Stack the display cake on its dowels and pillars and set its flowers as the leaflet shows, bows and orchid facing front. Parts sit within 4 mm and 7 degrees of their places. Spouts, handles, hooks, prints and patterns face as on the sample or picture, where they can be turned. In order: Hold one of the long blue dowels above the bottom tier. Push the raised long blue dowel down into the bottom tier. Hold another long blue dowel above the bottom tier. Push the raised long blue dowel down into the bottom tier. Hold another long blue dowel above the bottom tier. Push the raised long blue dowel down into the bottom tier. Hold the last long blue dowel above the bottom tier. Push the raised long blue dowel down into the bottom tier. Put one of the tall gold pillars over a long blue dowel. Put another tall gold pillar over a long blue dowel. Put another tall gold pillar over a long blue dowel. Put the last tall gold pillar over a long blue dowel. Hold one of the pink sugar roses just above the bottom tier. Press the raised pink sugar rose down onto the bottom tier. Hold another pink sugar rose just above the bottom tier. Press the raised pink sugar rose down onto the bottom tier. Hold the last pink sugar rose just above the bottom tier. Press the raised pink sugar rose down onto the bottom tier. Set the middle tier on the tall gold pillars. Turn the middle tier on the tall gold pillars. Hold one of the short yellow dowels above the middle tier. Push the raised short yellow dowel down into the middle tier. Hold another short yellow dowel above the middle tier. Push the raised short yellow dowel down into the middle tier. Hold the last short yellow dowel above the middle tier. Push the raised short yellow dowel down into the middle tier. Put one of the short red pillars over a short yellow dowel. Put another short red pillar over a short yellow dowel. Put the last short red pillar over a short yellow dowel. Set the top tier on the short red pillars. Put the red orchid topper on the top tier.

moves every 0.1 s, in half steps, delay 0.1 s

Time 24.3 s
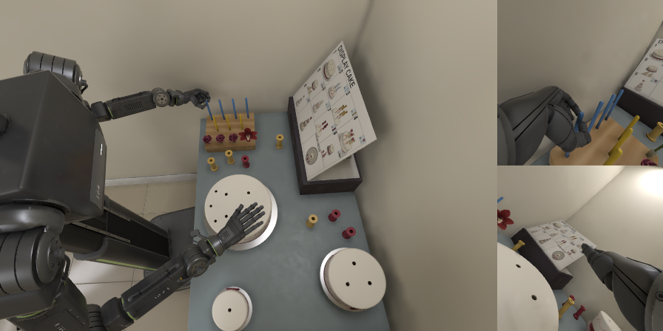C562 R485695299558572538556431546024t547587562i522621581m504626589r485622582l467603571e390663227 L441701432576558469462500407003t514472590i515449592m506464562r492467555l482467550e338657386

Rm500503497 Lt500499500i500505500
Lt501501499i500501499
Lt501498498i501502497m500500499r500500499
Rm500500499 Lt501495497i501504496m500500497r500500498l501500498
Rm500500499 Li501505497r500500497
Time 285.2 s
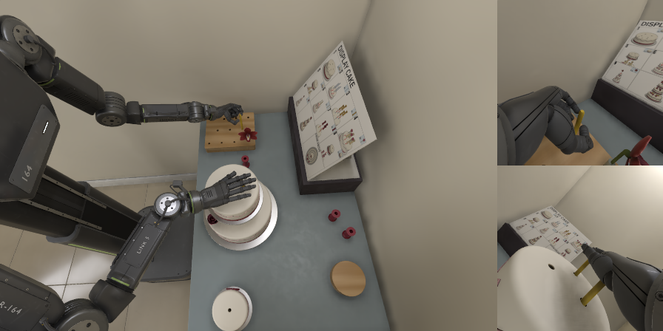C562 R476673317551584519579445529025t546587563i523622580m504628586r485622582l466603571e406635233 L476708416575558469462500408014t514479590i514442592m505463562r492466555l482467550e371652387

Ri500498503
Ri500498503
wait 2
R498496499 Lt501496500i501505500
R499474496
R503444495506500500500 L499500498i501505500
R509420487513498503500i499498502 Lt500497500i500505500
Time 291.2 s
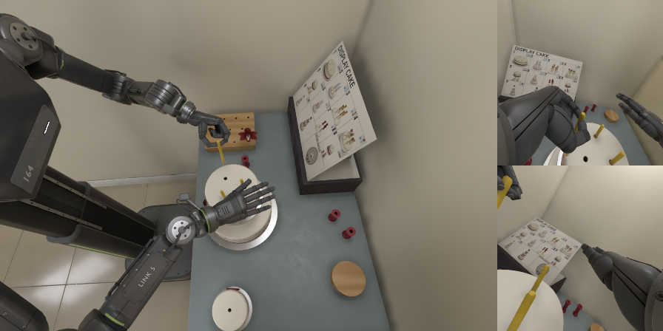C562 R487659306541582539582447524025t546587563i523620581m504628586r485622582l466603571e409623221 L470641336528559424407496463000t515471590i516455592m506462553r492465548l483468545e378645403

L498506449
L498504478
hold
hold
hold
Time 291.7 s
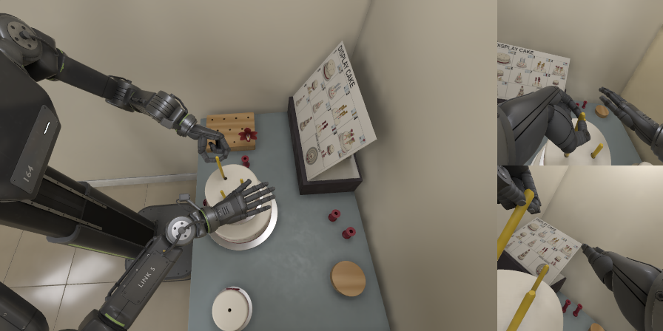C562 R487659306541582539582447524025t546587563i523620581m504628586r485622582l466603571e409623221 L469642327523559423405496468000t515471590i516455592m506462553r492465548l483468545e382646397

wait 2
L497504503495500497500
L497508505493500496500
L497514505
L497516503497500497500
L497518503
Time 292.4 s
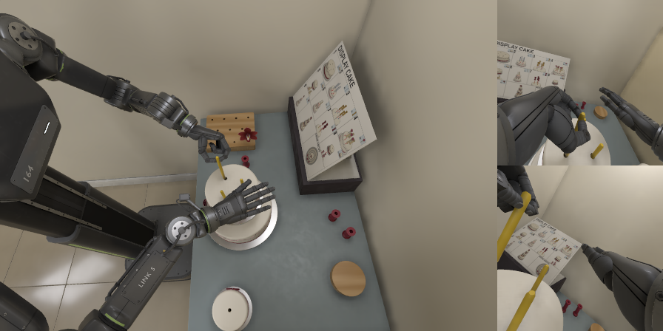C562 R487659306541582539582447524025t546587563i523620581m504628586r485622582l466603571e409623221 L469643327524557421405497468000t515471590i516455592m506462553r492465548l483468545e380646397

L498518501
hold
hold
hold
hold
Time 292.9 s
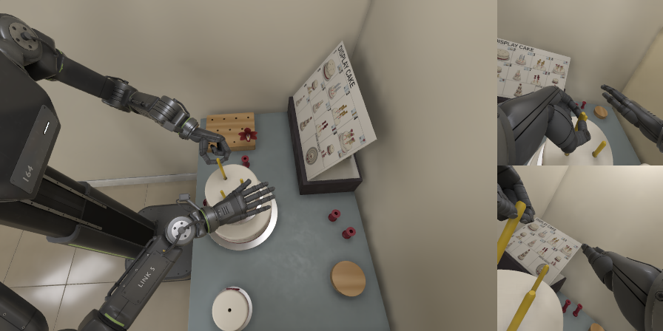C562 R487659306541582539582447524025t546587563i523620581m504628586r485622582l466603571e409623221 L469646327525556421405498468000t515471589i516455592m506462553r492465548l483468545e379647397

L498502501
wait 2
Lt500497499i500503498
Lt499500500i500501500
Lt500501500i500499500
Lt500502500i500498500
Lt500502500i500498500
Lt500503500i500497500
Lt499508501i498489500m500501503r500500501l500500501
Lt499506501m500500505r500501503l500500503
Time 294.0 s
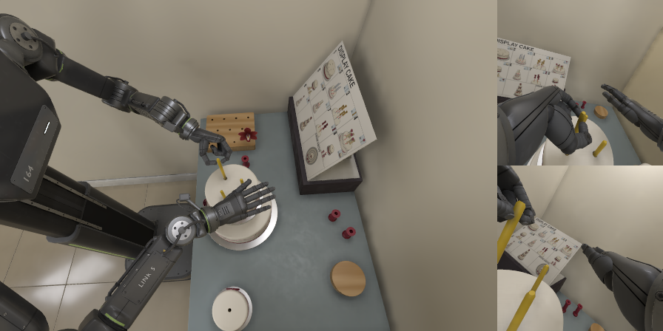C562 R487659306541582539582447524025t546587563i523620581m504628586r485622582l466603571e409623221 L469646327525556421405498468006t515475590i515451592m506463553r492465548l483468545e379647397

Lt500503500i499493499m500500505l500500502
Lt500499500m500500505
L498488501m499500504r500500502l500500501
L498468501m499500503
L498452501m500500502l500500501
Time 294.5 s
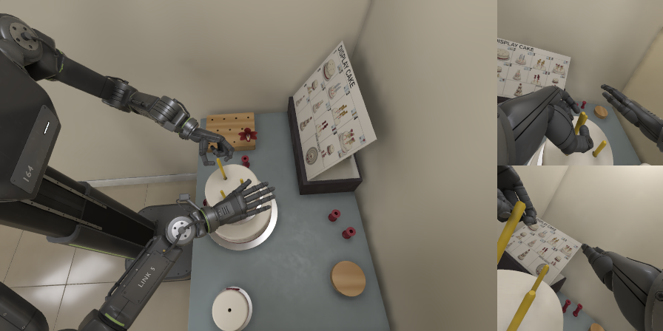C562 R487659306541582539582447524025t546587563i523620581m504628586r485622582l466603571e409623221 L469646327525556421405498468014t514479590i514442591m505463560r492466552l482468547e379647397

L499448502r500500502l500500501
R494492508 L501468512504502501500l500500501
R489480520498500499500 L503502526509504504500
R483462542493502496500 L508542542516508506500r500500502l500500501e508478543
R473448568486504494500 L511578553523512508500e505474553
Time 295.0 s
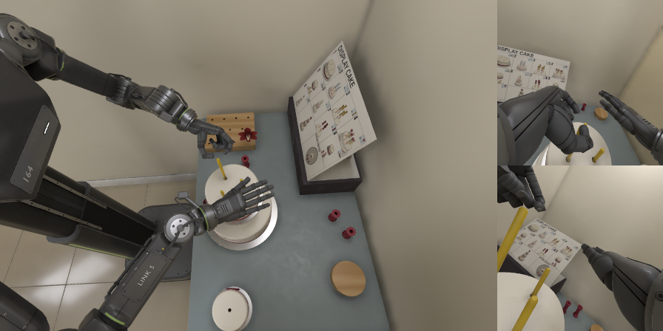C562 R486657307542582539582447524025t546587563i523620581m504628586r485622582l466603571e409623221 L470640330523559423405497470014t514479590i514442591m505463562r492466554l482468549e383645399

R465442589483504490500 L515600560530514510500l500499501e507470554
R456448602478504490500 L517610566534516511500
R454462600480504489500 L518610570537518512500
R453484592481504491500e530526585 L518608570539518512500
R464504571487504491500e518524570 L518606570539518512500
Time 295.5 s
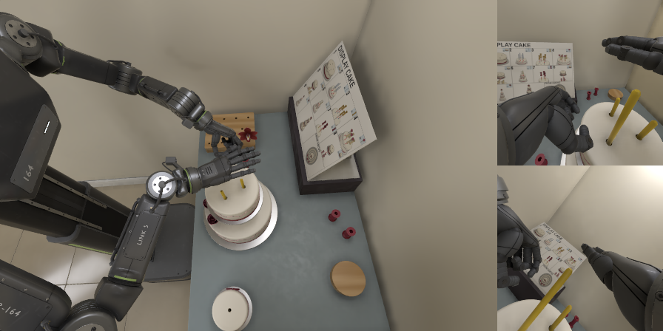C562 R479647326549583526579445528025t546587563i523620581m504628586r485622582l466603571e416626233 L473662343509576436402495480014t514479590i514442591m505463562r492466556l482467550e384639409

R476524540490502494500 L518606570537516512500
R490528515 L516596564530514510500
R496520501498500499500 L513578553523510508500
L508552535516506504500
L503528518
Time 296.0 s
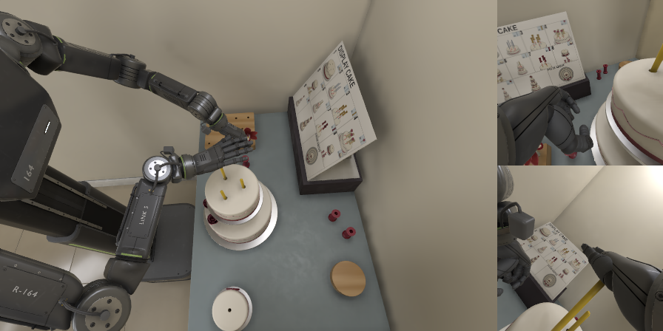C562 R475651333552583521577444531025t546587563i523620581m504628586r485622582l466603571e418630242 L477683358497589454401491489014t514479590i514442591m505463562r492466556l482467550e389635412

hold
hold
L498498499500500500500
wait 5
R498496499
hold
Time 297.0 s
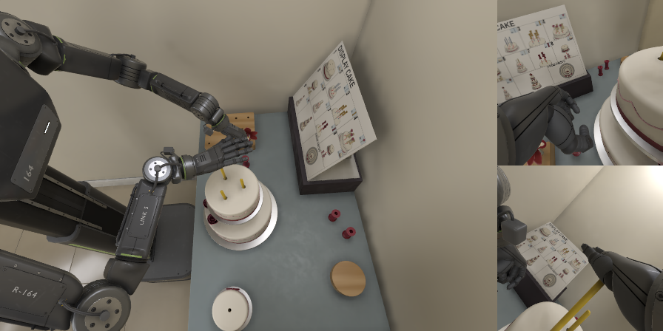C562 R475651333552583521577444531025t546587563i523620581m504628586r485622582l466603571e417630242 L477686359496590457401491490014t514479590i514442591m505463562r492466556l482467550e389635412

hold
hold
R496516499
R494532500
R494548500
R496550499
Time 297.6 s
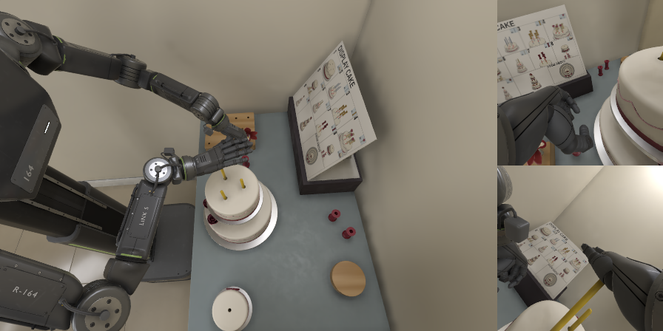C562 R475653333552583521577444531025t546587563i523620581m504628586r485622582l466603571e417631242 L477686359496590457401491490014t514479590i514442591m505463562r492466556l482467550e389635412

R498554499
R499556498e488512508
R501558498e490512509
R501558498
R501554498
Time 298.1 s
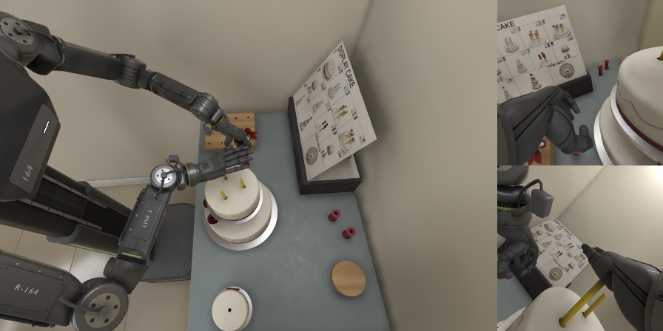C562 R475663333552583521577444531025t546587563i523620581m504628586r485622582l466603571e414634243 L477686359496590457401491490014t514479590i514442591m505463562r492466556l482467550e389635412

R499548498
R498542499
R498538499
R498526499
hold
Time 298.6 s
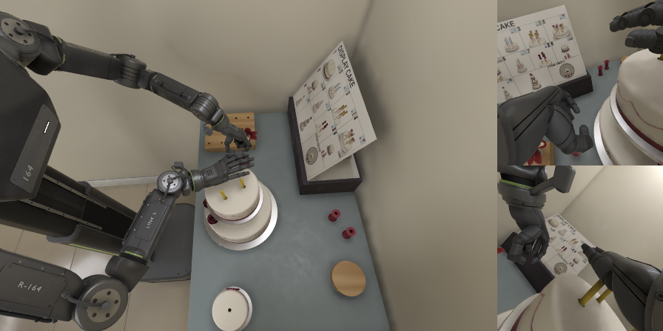C562 R475673333552583521577445531025t546587563i523620581m504628586r485622582l466603571e411636245 L477686359496590457401491490014t514479590i514442591m505463562r492466556l482467550e389635412

hold
hold
Lt500501501i500499502m500500501
Lt500505507i500493509m499500510
L500498500t500516513i501481513m499492527
